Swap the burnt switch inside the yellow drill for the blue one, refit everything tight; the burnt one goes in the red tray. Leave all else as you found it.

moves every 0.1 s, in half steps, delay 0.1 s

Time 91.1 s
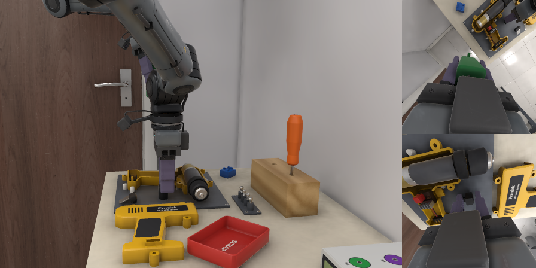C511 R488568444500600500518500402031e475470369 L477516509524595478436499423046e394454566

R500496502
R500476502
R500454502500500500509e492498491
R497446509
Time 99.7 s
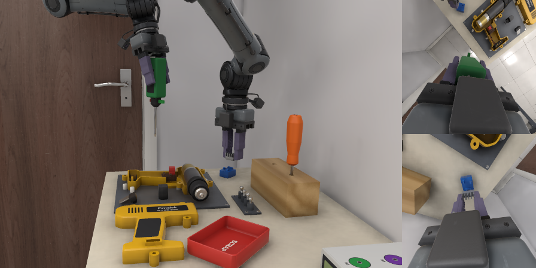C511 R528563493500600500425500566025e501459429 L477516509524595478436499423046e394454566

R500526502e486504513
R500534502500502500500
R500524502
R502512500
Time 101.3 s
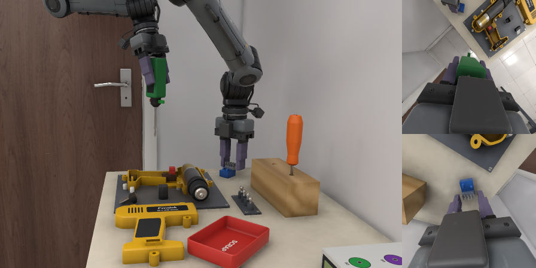C511 R528569493500600500426500567040e497460433 L477516509524595478436499423046e394454566

R495446497500502500484
R488444492500508500500
R484454489500522500500
R482472491500548500500
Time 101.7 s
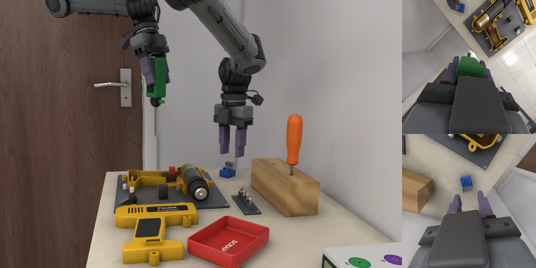C511 R527559493500600500427500569040e497463424 L477516509524594478436499423046e395454566

R482486491500568500500
R482494489500574500500e448530478
R480496487500574500500
R475498486500574500500
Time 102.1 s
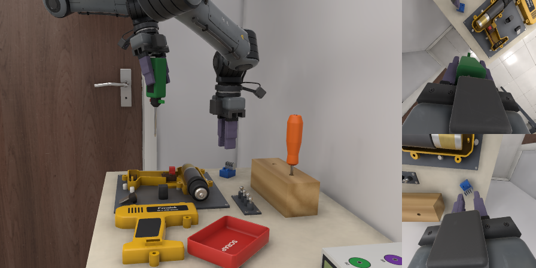C511 R523555490500600500464500593024e489469418 L477516510524595478436499423046e395454566

R476500488500572500500
R475500486500572500500
R475500486500572500500
R475500484500574500500
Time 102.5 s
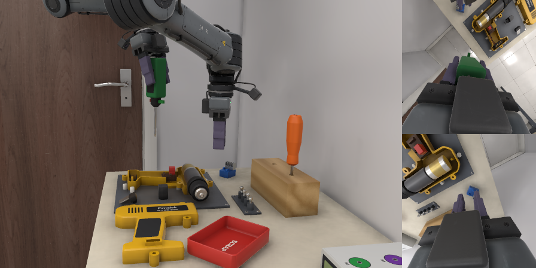C511 R518554487500600500520500598024e477474414 L477516510524595478436499423046e394454566

R473500486500574500500
R473500486498572500500
R473500486498572500500
R475500486500572498500
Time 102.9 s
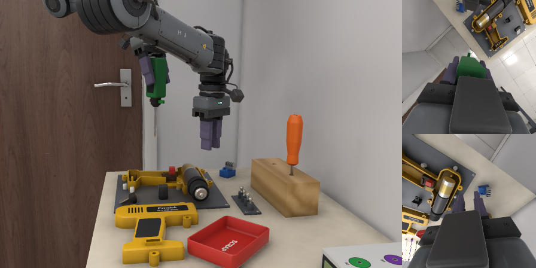C511 R512554484499600500569500572024e468477410 L477516509524595478436499423046e394454566

R475502484500572498500
R475502484500572500500
R473500486500572500500
R473500486500572500500
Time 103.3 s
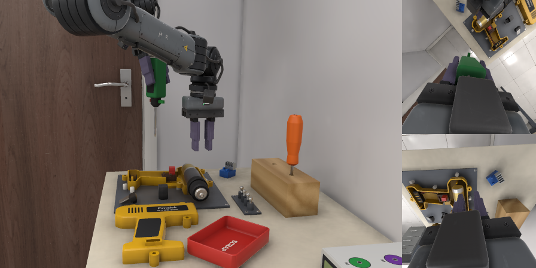C511 R506555481500600500597500525024e460478406 L477516509524595478436499423046e394454566

R475500486500574500500
R475500486500574500500
R475500486500572500500
R473500486500572500500
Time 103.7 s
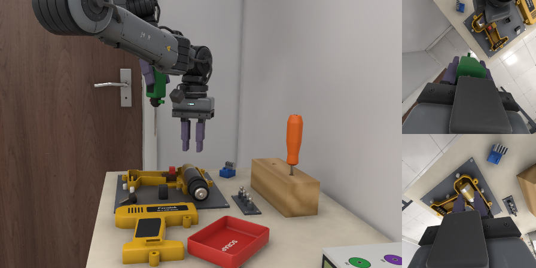C511 R500554477500600500595500469024e454478403 L477516510524595478436499423046e394454566

R475500486500572500500e474498500
R475500486498572500500e474498502
R473502486498572500500e474498504
R478504488500572500500e475498506
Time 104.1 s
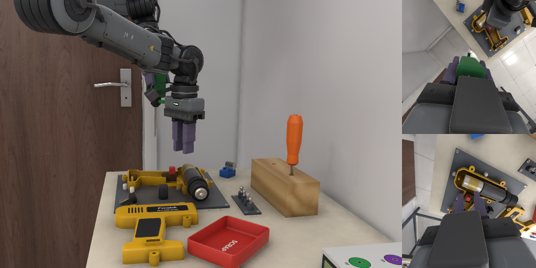C511 R495554474500600500564500423024e448478402 L477516510524595478436499423046e394454566

R480512489500564500500e472496513
R484526490500546500500
R489530494500528500500
R493518497
